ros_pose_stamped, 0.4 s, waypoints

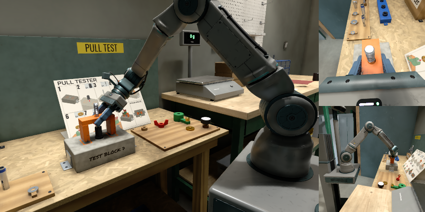R 610 235 128, 18 75 -63, 98 -22 1, 45. Base. Camera -7 603 355, 62 -74 -25, -77 -64 -2
pose: {position: {x: 0.6101, y: 0.2354, z: 0.1278}, orientation: {x: -0.703, y: -0.567, z: -0.338, w: 0.263}}
gripper: {position: 0.0450}
base: {forward: 0.0000, left: 0.0000, turn_left: 0.000}

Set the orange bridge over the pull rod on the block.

pose: {position: {x: 0.6097, y: 0.2348, z: 0.1204}, orientation: {x: -0.703, y: -0.567, z: -0.338, w: 0.264}}
gripper: {position: 0.0346}
